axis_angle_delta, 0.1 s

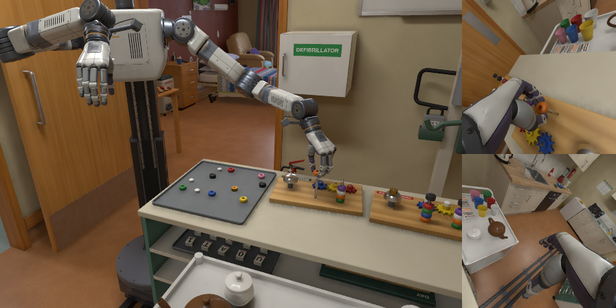R 625 21 447, 0 0 -100, 100 0 0, 96, tips 15 -12 123, 21 106 124, 4 106 125, -13 107 122, -28 104 102. L 525 659 130, 0 0 -100, -92 -39 0, 22, tips 15 -28 124, 24 -66 126, 6 -65 125, -10 -43 56, -22 -42 51. Base. Camera 1531 250 640, -92 10 -39, 11 99 -2

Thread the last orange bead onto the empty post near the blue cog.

right position: 0.0 0.0 0.0
left position: 0.0 0.0 -0.1; gripper: 0.7; thumb: 0.1 -0.7 -0.1; index: -0.1 0.5 -0.1; middle: 0.0 0.2 -0.1; ring: 0.0 0.1 0.1; little: 0.0 0.0 0.0
base: 0.0 0.0 0.0
